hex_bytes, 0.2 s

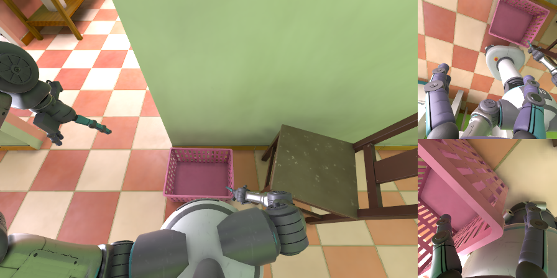R 139 1003 202, -16 96 24, 71 28 -65, 83, tips 0 -50 96, 8 49 97, -8 49 97. L -271 311 185, 0 100 0, 98 0 21, 83, tips 0 50 96, 8 -49 97, -8 -49 97. Camera 1239, 0 87 49, 100 0 0

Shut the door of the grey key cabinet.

80F7856CB80080080000F800800800800800800800800800800800800800800800000800800800800800800800800800
